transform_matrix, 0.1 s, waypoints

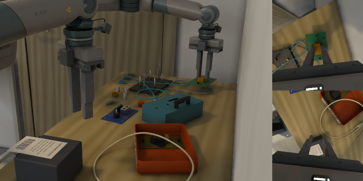R 561 -186 142, -1 0 -100, 89 -46 -1, 42. L 750 491 56, 0 0 -100, 97 -22 0, 26. Base. Camera 944 -843 466, -32 88 -34, 94 35 2
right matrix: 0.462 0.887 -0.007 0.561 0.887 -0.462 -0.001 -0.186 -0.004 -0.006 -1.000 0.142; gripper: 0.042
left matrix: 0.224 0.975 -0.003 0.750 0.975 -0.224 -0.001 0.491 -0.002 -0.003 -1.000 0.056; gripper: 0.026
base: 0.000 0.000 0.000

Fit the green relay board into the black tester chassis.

right matrix: 0.463 0.887 0.000 0.561 0.887 -0.463 0.006 -0.186 0.006 -0.003 -1.000 0.142
left matrix: 0.226 0.974 0.002 0.728 0.974 -0.226 -0.001 0.485 0.000 0.002 -1.000 0.066; gripper: 0.022
